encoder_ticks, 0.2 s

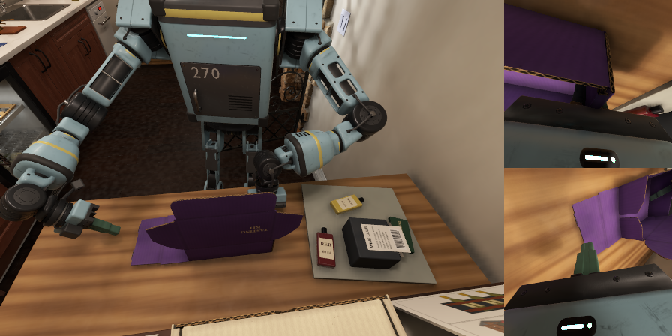R joints 64 30 -43 50 90 -90 -3, 551 -249 896, -12 63 -76, -13 75 64, 0. L joints 70 40 -89 106 39 -76 86, 461 185 841, 38 7 -92, -20 98 -1, 9. Torso joints 504. Base. Camera 819 153 1495, -67 -4 -74, -8 100 2
2778,2387,1561,2622,3069,1022,2018,0,2847,2500,1032,3259,2488,1186,3027,9,504,0,0,2048

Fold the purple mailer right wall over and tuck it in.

2778,2387,1560,2624,3068,1023,2020,0,2840,2504,1025,3261,2462,1194,3032,0,503,0,0,2048
